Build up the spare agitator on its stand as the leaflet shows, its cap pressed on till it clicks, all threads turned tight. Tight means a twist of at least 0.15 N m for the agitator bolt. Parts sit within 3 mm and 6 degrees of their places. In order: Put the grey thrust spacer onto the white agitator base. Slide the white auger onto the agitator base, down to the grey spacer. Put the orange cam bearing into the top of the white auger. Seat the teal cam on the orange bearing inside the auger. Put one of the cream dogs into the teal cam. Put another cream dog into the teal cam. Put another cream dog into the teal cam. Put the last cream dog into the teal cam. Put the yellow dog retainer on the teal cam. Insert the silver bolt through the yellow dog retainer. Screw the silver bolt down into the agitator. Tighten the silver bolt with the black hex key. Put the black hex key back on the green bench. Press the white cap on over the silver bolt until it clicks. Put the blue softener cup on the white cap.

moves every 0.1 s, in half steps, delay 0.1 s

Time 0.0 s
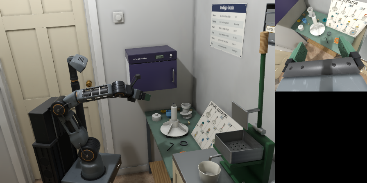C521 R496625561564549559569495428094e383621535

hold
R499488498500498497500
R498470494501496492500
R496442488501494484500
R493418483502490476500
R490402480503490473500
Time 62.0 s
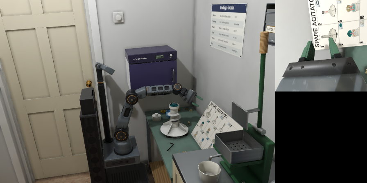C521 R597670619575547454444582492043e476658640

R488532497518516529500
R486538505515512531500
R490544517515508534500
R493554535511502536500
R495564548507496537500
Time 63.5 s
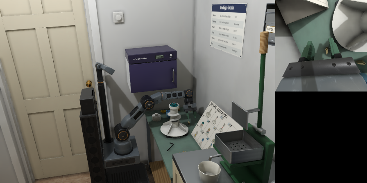C521 R588719655506591459400503494043e504677654

R494522509
hold
hold
hold
hold
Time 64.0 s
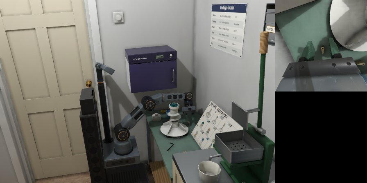C521 R587724658502591458400498491043e505679655

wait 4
R500508507500500500480
R501520514
R499528516
R500526510
R499524506
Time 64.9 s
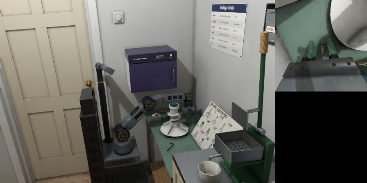C521 R587728660502591458400498491029e506679656

R500520503
R500512500
hold
hold
hold
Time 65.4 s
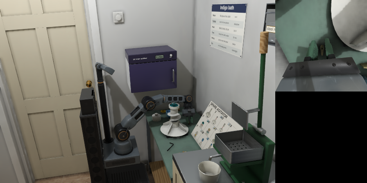C521 R587732661502591458400498491023e506680657

R500500500500500500483
hold
hold
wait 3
R500498500500500500496
hold
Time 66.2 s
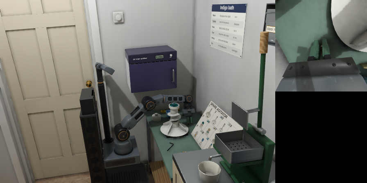C521 R587732661502591458400498491010e506680657

hold
hold
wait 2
R499482496
R497460490
R496438471500498500500
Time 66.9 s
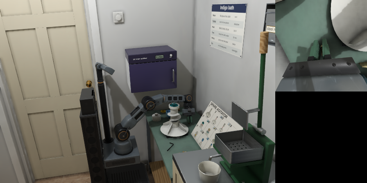C521 R587729661502591458400498491010e506679657

R494426450500496500500
R492422431500496500500
R491424423498494501500
R490428418498494501500
R486430416500494500500
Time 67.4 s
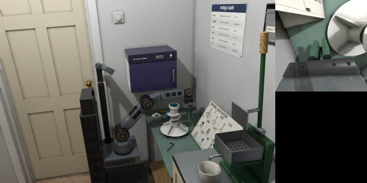C521 R585710645503591459401497487010e502674650

R488432415500494500500
R488432412500494500500
R488436412498494501500
R484436413497492500500
R480438414497492500500
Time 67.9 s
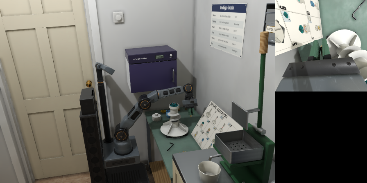C521 R582692622505591459402497481010e498670641

R474438413497492500500
R467442413497492500500
R454446420494494499500
R433462438490494497500
R413480464488492497500
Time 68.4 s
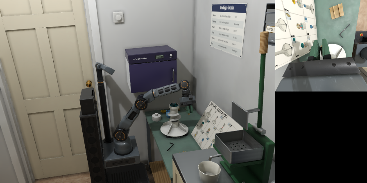C521 R573677600509590457403498474010e493666633

R404486500490494497500
R410484533494500499500
R429476566501504502500
R448470589507506503500
R467470601510506503500
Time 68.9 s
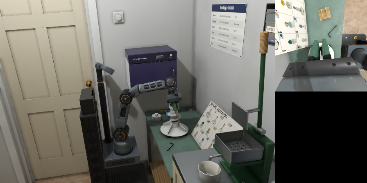C521 R550672607512587453404498472010e466655637

R479472604510504503500
R497482606510498503500
R511492598510494503500
R514508571508494501500
R509520540
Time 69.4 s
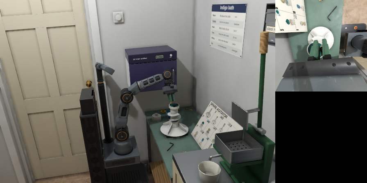C521 R548667632510591459404498472010e465654641

R506518518
R503508508501500502500
hold
hold
R502508499
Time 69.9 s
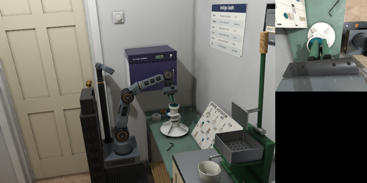C521 R548670635510591461404498471010e466655642

R502514499
R502516499
R500514500502500499500
R500512500
R500508500
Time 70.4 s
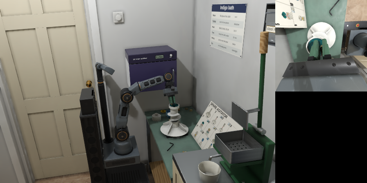C521 R549674635510592461404498471010e465654642

hold
R500502500
hold
hold
R500500500500500500512
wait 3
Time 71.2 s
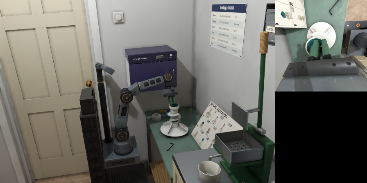C521 R549675635510592461404498471010e464654642

hold
hold
hold
hold
R500482500500500500521
R497466500
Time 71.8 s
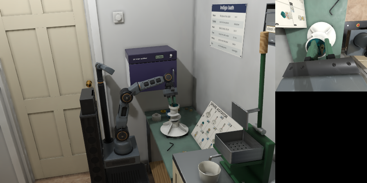C521 R549674635510592461404498471027e464654642

R483462493496496501500
R462470485492488499500
R439496477486480495500
R428526473484474492500
R434548474484474492500
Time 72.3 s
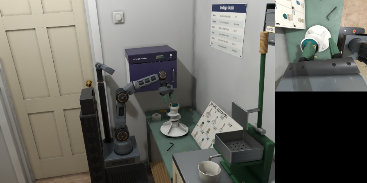C521 R539669632517588456408498461043e456653641

R448554479485476493500
R463544487488480497500
R474528492492486496500
R488514497
R496506498
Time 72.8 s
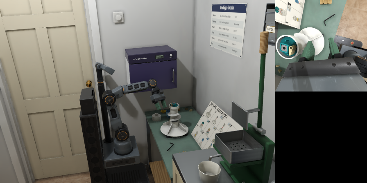C521 R528680627530582451416498446043e433655637

hold
hold
hold
R500510500e502510499
R500526500e500526500
R500542500e500540500
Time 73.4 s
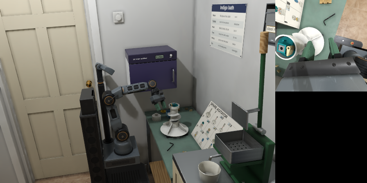C521 R528682627530582452416498446043e432655637

R500550500e500544500
R500550500e500544500
R500544500e500542500
R500536500e500542500
R500524500e503538500
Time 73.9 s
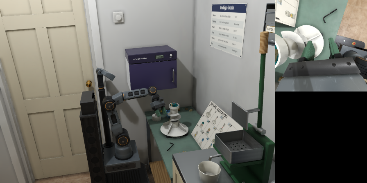C521 R528695627530582451416498446043e432666636

hold
hold
hold
hold
hold
R498520494496504498500
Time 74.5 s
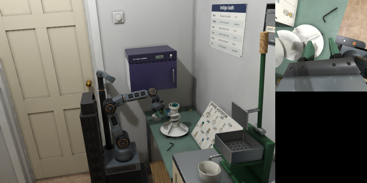C521 R528697627530582451416498446043e432671637

R497542490491508494500
R495566489484512492500
R490578497479512488500
R485572531474504484500
R482552564473494483500
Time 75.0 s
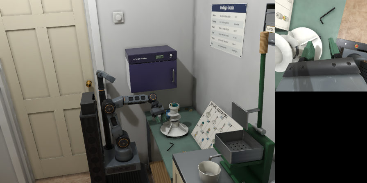C521 R527709625530574441412498453043e430672635

R490526579477482485500
R499508577482474488500
R507500571486468491500
R511500566490466493500
R512504565493464493500
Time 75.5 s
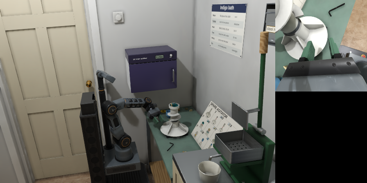C521 R525716643550556434421498438043e433672628

R515510565495462494500
R516512563496462495500
R515514561498462497500
R514516557499462498500
R515516551500462500500
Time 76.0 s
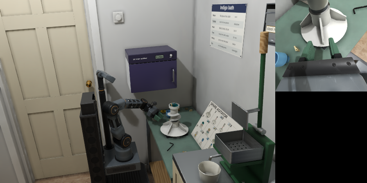C521 R529718659573550452446499416043e435672626

R517514547502462503500
R520512545502462506500
R525506538503464510500
R533500535502464513500
R541492532502466516500
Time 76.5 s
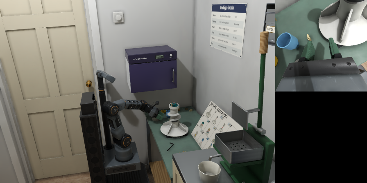C521 R534722672582554480477498403043e435672626

R544488530502468516500
R544488527500470517500
R542492524500472517500
R535502517499478513500
R521512509500486507500
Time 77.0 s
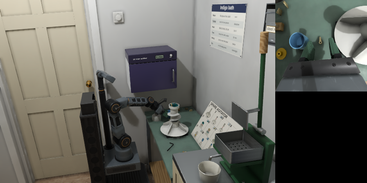C521 R545720680575567504506499400043e439670633

R508512504500492503500
R503504500
R500500500
hold
hold
hold
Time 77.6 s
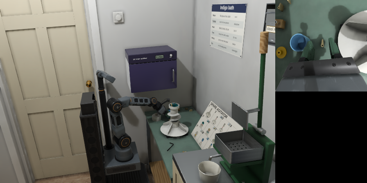C521 R548722681572569509513499401043e442670635

R498502501
hold
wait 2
R508514501500500500480
R517526503500498500500
R518536502
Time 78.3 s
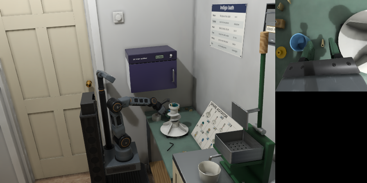C521 R549723682572569509513499401043e442670635

R513534501
R507530503500498500500
R503522500
R500514500
R500504500
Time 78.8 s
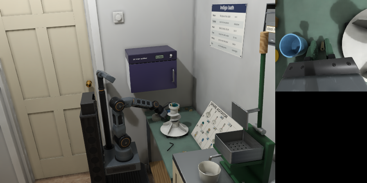C521 R552731682572569510515499401023e446669638

hold
hold
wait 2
R502498499
hold
hold
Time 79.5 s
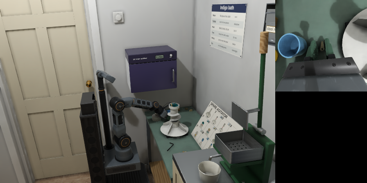C521 R552731682572569510515499401023e447669638

hold
R500500500500500500483
hold
hold
hold
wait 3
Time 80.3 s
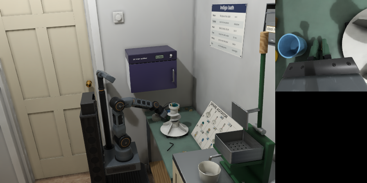C521 R552731682572569510515499401011e447669638

R500500500500500500495
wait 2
R502480499
R506458495500502497500
R517442483501500487500
R528440470501498474500
R531450465501496467500
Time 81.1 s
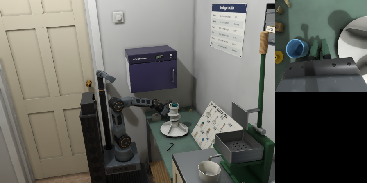C521 R554722680576565510515498401010e445669637

R528462470503492466500
R523462484505484466500
R513452498507480468500
R505440511507476473500
R501432519507472475500
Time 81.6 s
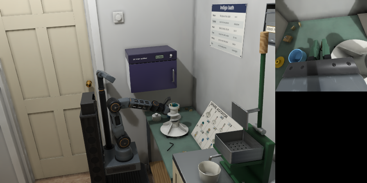C521 R560710675589539523526497403010e440670636

R498426521506472478500
R495428521503472483500
R493436515499472488500
R492442506494474492500
R490446500491478494500
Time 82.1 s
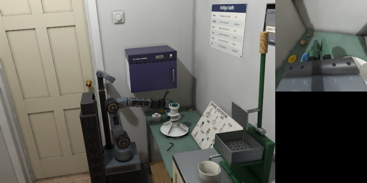C521 R560692680585523546549494413010e436670636

R489452495486480498500
R491456487482482503500
R492458479480486507500
R493462466479492512500
R493464456478500518500
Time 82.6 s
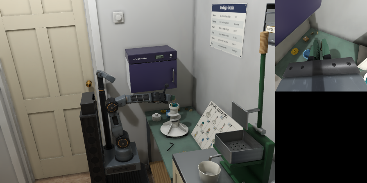C521 R557679677576532556563483424010e436670638

R493464449483508525500
R493466443490516527500
R495470439496524528500
R495474439497528527500
R498478440499530523500
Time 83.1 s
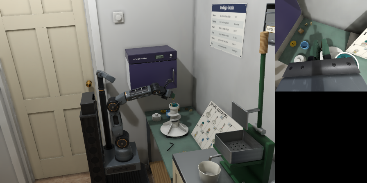C521 R555670663572554543557489418010e439670639

R499482441500532520500
R497486445501532519500
R496492451503530515500
R499502461503524510500
R498510477502516506500
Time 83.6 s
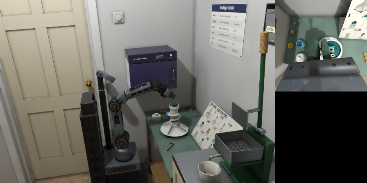C521 R555667649571566525534499406010e443669640

R500510490
hold
R500502500498500501500
hold
hold
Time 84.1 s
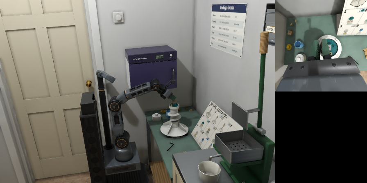C521 R555668647571567521529499404010e443669640

R500506500
R500514500
R500516500
R500514500
R500512500
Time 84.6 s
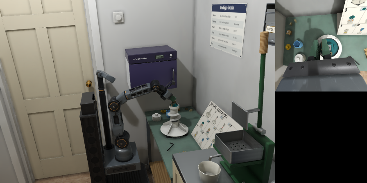C521 R555671647571567521529499404010e442670640

R500508500
R500504500
R500502500
hold
hold
R500500500500500500512
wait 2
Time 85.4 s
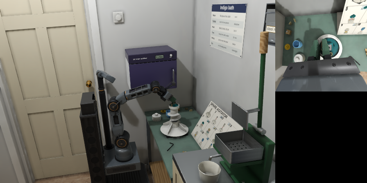C521 R555673647571567521529499404010e441670640

hold
hold
hold
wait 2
R500480500500498500521
R500464507
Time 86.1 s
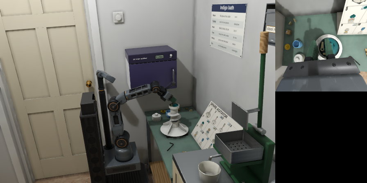C521 R555673647571567521529499404022e441670640

R506468540502490496500
R517484574503480493500
R536502587503472493500
R551518581503468493500
R545538556500474500500
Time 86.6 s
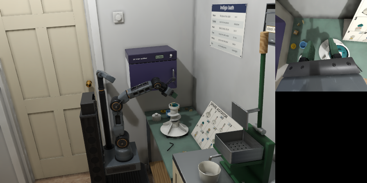C521 R558667659570565531541499409044e447669639

R529552531496484508500
R529568533496490508500
R539580551498492504500
R546584560501490502500
R547582562502490499500
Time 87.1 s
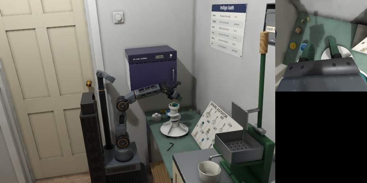C521 R569682672562568540554499416043e457670641

R548582564502490499500
R548582564502490496500
R548580564502490496500
R550578565503490498500
R551576567503488498500
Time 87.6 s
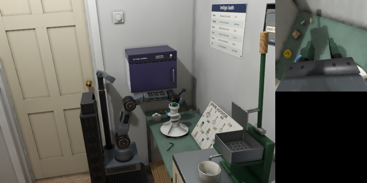C521 R581704689559566546562499421043e470672645

R551576567505486496500
R552572571505484494500
R551566574505480494500
R549550578507474493500
R545530576511468492500
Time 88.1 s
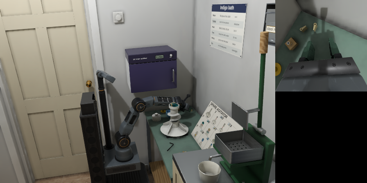C521 R595723707554563556572499431043e488681653

R530502569513466491500
R516478563513464491500
R493458562510464493500
R476456559506468498500
R471472548504476499500
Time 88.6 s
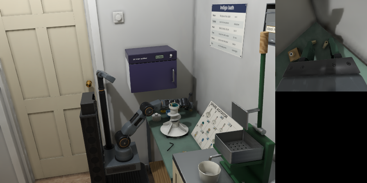C521 R601723726538554575589499455043e503694659

R478496531502486499500
R487504517500492500500
hold
hold
hold
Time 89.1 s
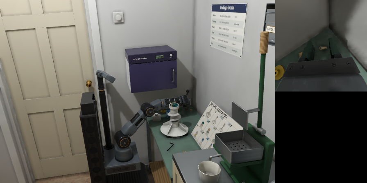C521 R596720734528553580594499467043e504696661

hold
hold
R502514506
R505528514
R505538516500498500500
R504534512
